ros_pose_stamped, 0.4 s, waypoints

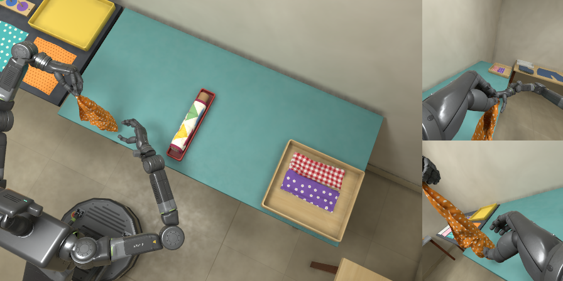R 556 -86 204, -10 93 -34, 98 15 14, 46, tips 14 16 124, 21 77 126, 4 77 125, -12 77 122, -28 79 110. L 567 57 437, -49 -60 -63, -64 74 -21, 0, tips 13 -41 124, 21 -49 125, 3 -49 127, -13 -47 122, -28 -49 109. Base. Camera 302 -620 1626, 25 11 -96, 43 -90 1
right_pose: {position: {x: 0.5565, y: -0.0861, z: 0.2043}, orientation: {x: -0.503, y: -0.647, z: -0.414, w: 0.396}}
right_gripper: {position: 0.0458}
right_thumb: {thumb_x: 0.0145, thumb_y: 0.0163, thumb_z: 0.1243}
right_index: {index_x: 0.0210, index_y: 0.0768, index_z: 0.1255}
right_middle: {middle_x: 0.0037, middle_y: 0.0775, middle_z: 0.1253}
right_ring: {ring_x: -0.0125, ring_y: 0.0772, ring_z: 0.1219}
right_little: {little_x: -0.0276, little_y: 0.0792, little_z: 0.1097}
left_pose: {position: {x: 0.5674, y: 0.0569, z: 0.4368}, orientation: {x: 0.272, y: -0.861, z: 0.235, w: 0.360}}
left_gripper: {position: 0.0000}
left_thumb: {thumb_x: 0.0126, thumb_y: -0.0409, thumb_z: 0.1245}
left_index: {index_x: 0.0208, index_y: -0.0494, index_z: 0.1254}
left_middle: {middle_x: 0.0030, middle_y: -0.0487, middle_z: 0.1267}
left_ring: {ring_x: -0.0125, ring_y: -0.0468, ring_z: 0.1219}
left_little: {little_x: -0.0280, little_y: -0.0488, little_z: 0.1093}
base: {forward: 0.0000, left: 0.0000, turn_left: 0.000}

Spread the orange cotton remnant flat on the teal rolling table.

right_pose: {position: {x: 0.5567, y: -0.0863, z: 0.2042}, orientation: {x: -0.503, y: -0.647, z: -0.415, w: 0.396}}
right_gripper: {position: 0.0457}
right_thumb: {thumb_x: 0.0145, thumb_y: 0.0161, thumb_z: 0.1243}
right_index: {index_x: 0.0210, index_y: 0.0770, index_z: 0.1255}
right_middle: {middle_x: 0.0038, middle_y: 0.0776, middle_z: 0.1253}
right_ring: {ring_x: -0.0124, ring_y: 0.0774, ring_z: 0.1220}
right_little: {little_x: -0.0276, little_y: 0.0786, little_z: 0.1097}
left_thumb: {thumb_x: 0.0157, thumb_y: -0.0548, thumb_z: 0.1197}
left_index: {index_x: 0.0204, index_y: -0.0413, index_z: 0.1218}
left_middle: {middle_x: 0.0041, middle_y: -0.0431, middle_z: 0.1238}
left_ring: {ring_x: -0.0125, ring_y: -0.0467, ring_z: 0.1219}
left_little: {little_x: -0.0279, little_y: -0.0488, little_z: 0.1093}
base: {forward: 0.0001, left: -0.0002, turn_left: 0.000}
